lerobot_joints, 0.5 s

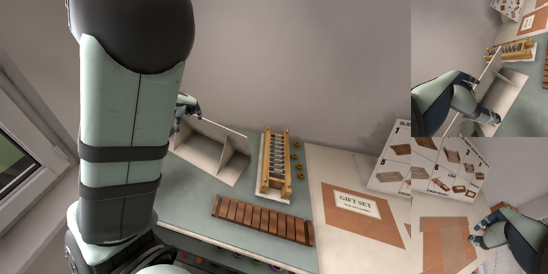R joints 122 19 0 62 15 -15 -3, 688 -419 214, 9 -5 -100, 89 -44 10, 6, tips 13 26 105, 13 52 106, 5 37 62, -8 34 55. L joints 157 -7 -68 124 -63 -19 -27, 388 376 329, -2 -4 -100, -100 10 1, 53, tips 13 5 104, 13 -83 105, 5 -37 62, -8 -34 56. Torso joints 748. Base. Head 42 45. Camera 114 54 684, 52 48 -71, 68 -74 0
{"right_j1.pos": 122.4, "right_j2.pos": 18.8, "right_j3.pos": -0.1, "right_j4.pos": 61.5, "right_j5.pos": 14.9, "right_j6.pos": -15.3, "right_j7.pos": -3.3, "right_grip.pos": 8, "right_thumb_x.pos": 12.6, "right_thumb_y.pos": 25.8, "right_thumb_z.pos": 104.8, "right_index_x.pos": 12.8, "right_index_y.pos": 52.4, "right_index_z.pos": 105.5, "right_middle_x.pos": 5.1, "right_middle_y.pos": 36.6, "right_middle_z.pos": 62.4, "right_ring_x.pos": -8.4, "right_ring_y.pos": 33.8, "right_ring_z.pos": 55.2, "left_j1.pos": 157.4, "left_j2.pos": -6.6, "left_j3.pos": -68.0, "left_j4.pos": 123.5, "left_j5.pos": -63.1, "left_j6.pos": -18.5, "left_j7.pos": -27.3, "left_grip.pos": 65, "left_thumb_x.pos": 12.9, "left_thumb_y.pos": 5.4, "left_thumb_z.pos": 104.3, "left_index_x.pos": 13.0, "left_index_y.pos": -83.1, "left_index_z.pos": 105.1, "left_middle_x.pos": 5.3, "left_middle_y.pos": -36.6, "left_middle_z.pos": 62.4, "left_ring_x.pos": -8.4, "left_ring_y.pos": -34.1, "left_ring_z.pos": 55.7, "t1.pos": 748.1, "forward.pos": 0.0, "left.pos": 0.0, "turn_left.pos": 0.0, "pan.pos": 42.5, "tilt.pos": 44.9}

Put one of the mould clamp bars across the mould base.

{"right_j1.pos": 122.4, "right_j2.pos": 18.7, "right_j3.pos": -0.1, "right_j4.pos": 61.6, "right_j5.pos": 14.9, "right_j6.pos": -15.2, "right_j7.pos": -3.3, "right_grip.pos": 8, "right_thumb_x.pos": 12.4, "right_thumb_y.pos": 25.3, "right_thumb_z.pos": 104.3, "right_index_x.pos": 13.0, "right_index_y.pos": 53.0, "right_index_z.pos": 104.8, "right_middle_x.pos": 4.7, "right_middle_y.pos": 36.9, "right_middle_z.pos": 61.7, "right_ring_x.pos": -8.4, "right_ring_y.pos": 33.8, "right_ring_z.pos": 54.6, "left_j1.pos": 150.6, "left_j2.pos": 6.1, "left_j3.pos": -70.7, "left_j4.pos": 120.1, "left_j5.pos": -57.3, "left_j6.pos": -7.7, "left_j7.pos": -18.6, "left_grip.pos": 45, "left_thumb_x.pos": 12.9, "left_thumb_y.pos": -7.8, "left_thumb_z.pos": 104.4, "left_index_x.pos": 13.0, "left_index_y.pos": -71.0, "left_index_z.pos": 105.1, "left_middle_x.pos": 5.3, "left_middle_y.pos": -36.6, "left_middle_z.pos": 61.8, "left_ring_x.pos": -8.8, "left_ring_y.pos": -34.3, "left_ring_z.pos": 55.7, "t1.pos": 748.8, "forward.pos": 0.0, "left.pos": 0.0, "turn_left.pos": 0.0, "pan.pos": 42.4, "tilt.pos": 44.9}
